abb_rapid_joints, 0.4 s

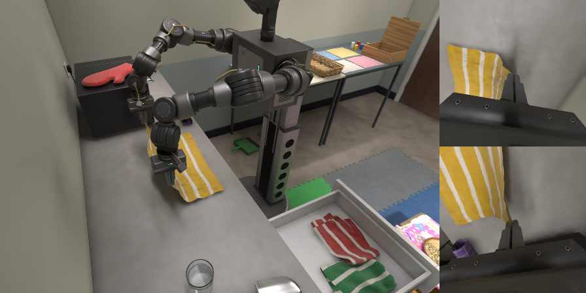R joints 109 -1 -127 62 -62 32 67, 647 -84 1056, 4 2 -100, 100 -1 4, 2. L joints 110 26 -131 66 -65 29 40, 653 346 1057, 4 -2 -100, 100 -1 4, 2. Torso joints 807. Camera 780 1005 1739, -34 -70 -63, -90 44 0
T_ROB_R: MoveAbsJ [108.6,-1.1,-127.0,61.9,-62.0,31.8,66.7], vmax, fine, tool0;
T_ROB_R: g_MoveTo 1.9;
T_ROB_L: MoveAbsJ [110.1,26.0,-130.6,65.7,-65.2,28.6,39.7], vmax, fine, tool0;
T_ROB_L: g_MoveTo 1.9;
Set_torso [807.4];

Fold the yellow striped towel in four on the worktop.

T_ROB_R: MoveAbsJ [111.5,6.2,-120.9,84.5,-61.2,12.4,79.5], vmax, fine, tool0;
T_ROB_R: g_MoveTo 0.0;
T_ROB_L: MoveAbsJ [112.8,37.2,-124.2,88.0,-62.8,9.6,49.8], vmax, fine, tool0;
T_ROB_L: g_MoveTo 2.2;
